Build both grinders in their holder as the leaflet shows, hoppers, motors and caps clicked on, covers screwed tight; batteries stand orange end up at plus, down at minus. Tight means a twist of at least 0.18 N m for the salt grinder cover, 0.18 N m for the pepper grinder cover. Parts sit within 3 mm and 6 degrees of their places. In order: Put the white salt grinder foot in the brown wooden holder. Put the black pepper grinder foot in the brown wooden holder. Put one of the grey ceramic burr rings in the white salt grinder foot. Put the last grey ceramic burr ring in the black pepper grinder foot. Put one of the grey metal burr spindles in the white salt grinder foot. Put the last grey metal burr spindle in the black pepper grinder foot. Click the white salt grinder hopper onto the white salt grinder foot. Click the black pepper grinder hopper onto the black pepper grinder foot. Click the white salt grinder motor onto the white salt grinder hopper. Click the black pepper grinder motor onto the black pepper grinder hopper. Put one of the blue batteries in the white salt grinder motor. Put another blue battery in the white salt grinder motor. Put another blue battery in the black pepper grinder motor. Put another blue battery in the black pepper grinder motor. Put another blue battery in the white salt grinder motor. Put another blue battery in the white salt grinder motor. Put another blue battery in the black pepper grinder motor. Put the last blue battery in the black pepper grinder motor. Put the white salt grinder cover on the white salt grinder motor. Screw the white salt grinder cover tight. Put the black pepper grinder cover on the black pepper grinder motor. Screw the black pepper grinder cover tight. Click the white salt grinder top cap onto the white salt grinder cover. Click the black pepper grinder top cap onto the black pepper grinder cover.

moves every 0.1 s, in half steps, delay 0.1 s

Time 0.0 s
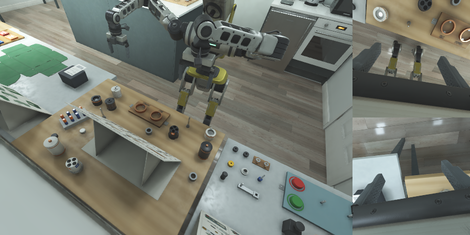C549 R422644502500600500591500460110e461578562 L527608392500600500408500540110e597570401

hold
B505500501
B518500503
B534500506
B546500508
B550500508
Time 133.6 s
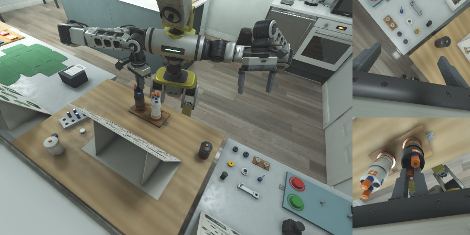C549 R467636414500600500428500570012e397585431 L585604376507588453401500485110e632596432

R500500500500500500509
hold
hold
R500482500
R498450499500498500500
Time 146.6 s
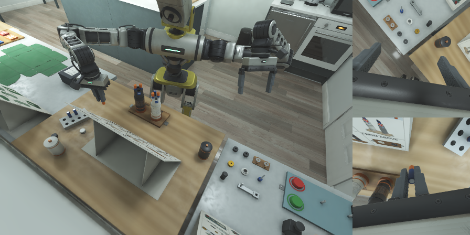C549 R428638392505600499401505512012e383595451 L585604376507588453401500485110e632596432

R608456507499474496500
R608456507499474496500
R609456505502476494500e548468437
R609458505502478494500e556464437
R609458505501478496500e562466439
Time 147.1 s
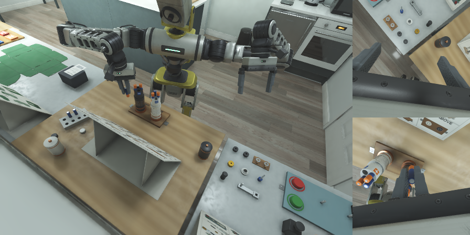C549 R458626393509600501401509489012e394587435 L585604376507588453401500485110e632596432

R610462508501480496500e570466441
R607470506501482496500e572470448
R584496504499486496500
R558518502499492496500
R529518502501496498500
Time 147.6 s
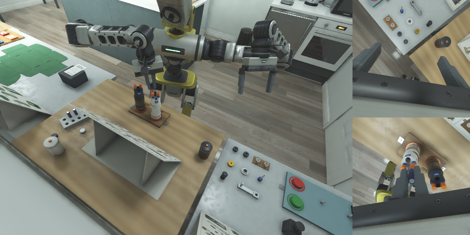C549 R484620395511599503404511473012e412579420 L585604376507588453401500485110e632596432

hold
hold
R498500499
R498502499
R500516500
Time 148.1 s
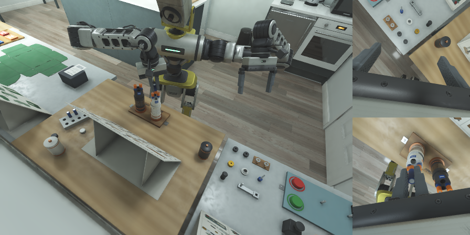C549 R487622395511599503405512472012e414580418 L585604376507588453401500485110e632596432

R500532500498500499500
R501536498
R502532499
R502522501
R500512500
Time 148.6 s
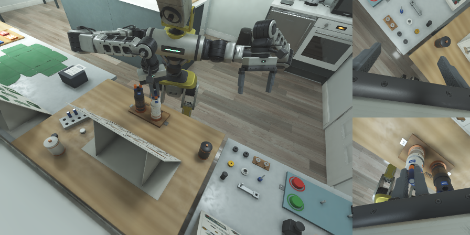C549 R487630395512599503405512472012e413584417 L585604376507588453401500485110e632596432

R496506499
R496504499
R498506499498500508500e509488498
R502510501495500515500
R506516502495500515500
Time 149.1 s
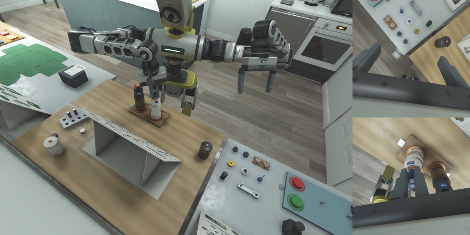C549 R486631395508600502404508472012e413584417 L585604376507588453401500485110e632596432

R506520502496500513500
R502518501
R502514501
R500508500
hold
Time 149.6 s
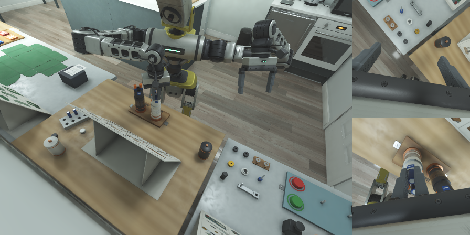C549 R487636395500600499404500472012e418583414 L585604376507588453401500485110e632596432

R500500500
hold
R500500500500500500514
R500500500500500500509
hold
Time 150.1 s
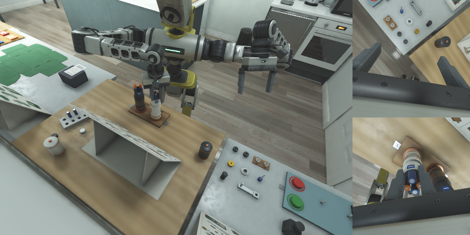C549 R487636395500600499404500472026e418583414 L585604376507588453401500485110e632596432

hold
R500496500
R498468499500502500500
R487442500500504500500
R450452500500510500500e464478531
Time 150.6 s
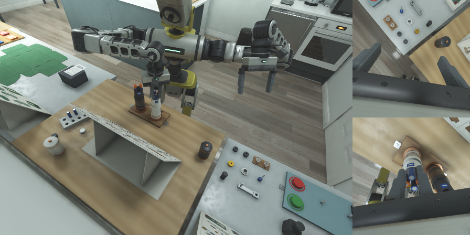C549 R487631395500600499404500473021e418582415 L585604376507588453401500485110e632596432

R411478497500516500500e434496547
R391500495502518501500e421514556
R387514494502520501500e422524560
R388520492500524500500
R388522492499526502500
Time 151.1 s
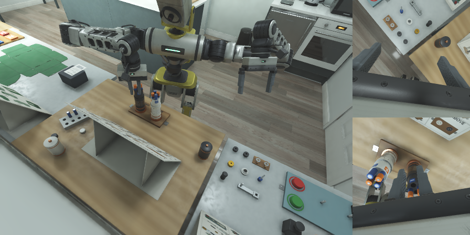C549 R462629394501600500401501489021e401582427 L585604376507588453401500485110e632596432

R388524492501526502500
R390524490502526501500
R390524490500528500500e460522563
R388524492499528502500e467518561
R388524492499528502500e473520555
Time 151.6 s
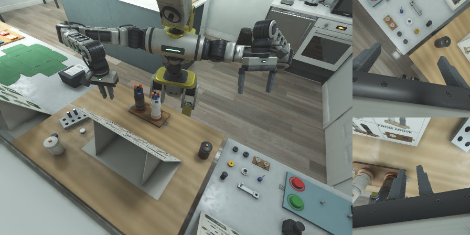C549 R431635392501600500401501514021e387591445 L585604376507588453401500485110e633596432

R390526492500528500500e479518548
R390528492500528500500
R391530495499526502500
R392534497499526502500
R392536497499524502500
